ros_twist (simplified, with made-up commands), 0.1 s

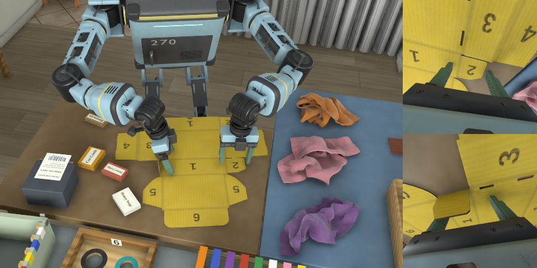R 575 -62 17, 2 26 -97, -100 7 0, 89. L 604 142 25, 5 -6 -100, 5 100 -6, 76. Camera 1501 -100 1033, -71 10 -70, 12 99 2

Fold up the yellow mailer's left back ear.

right_twist: {linear: {x: 0.000, y: 0.000, z: 0.000}, angular: {x: 0.00, y: 0.00, z: 0.00}}
right_gripper: {position: 0.090}
left_twist: {linear: {x: -0.005, y: -0.030, z: -0.037}, angular: {x: 0.00, y: 0.00, z: 0.00}}
left_gripper: {position: 0.076}
